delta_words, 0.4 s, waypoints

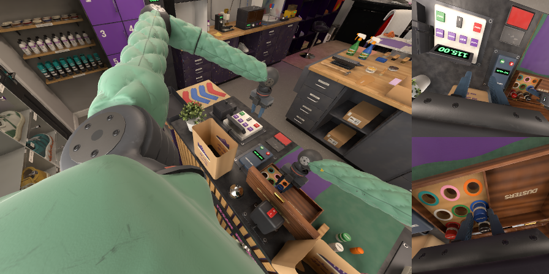R 376 748 291, -28 94 -19, 55 -1 -84, 33. L 278 560 636, 0 100 0, 57 0 -82, 40. Base. Head 55 50. Camera 1693, 0 77 64, 100 1 0

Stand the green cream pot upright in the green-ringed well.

R up 12 tipaway 0 open 11 L down 1 tipleft 1 B500501500
